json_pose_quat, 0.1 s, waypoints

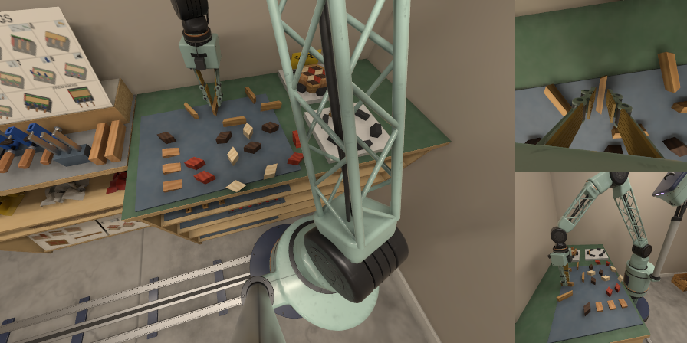R 731 216 54, 1 0 -100, -27 -96 0, 28. Base. Head -15 61. Camera 44 193 574, 47 -12 -87, -25 -97 0
{"arm": {"position": [0.731, 0.216, 0.054], "rotation": [0.002, -0.991, 0.134, -0.003], "gripper": 0.028}, "base": [0.000, 0.000, 0.000], "head": [-0.256, 1.062]}

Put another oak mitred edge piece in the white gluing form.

{"arm": {"position": [0.731, 0.216, 0.055], "rotation": [0.000, -0.992, 0.129, 0.000], "gripper": 0.010}}
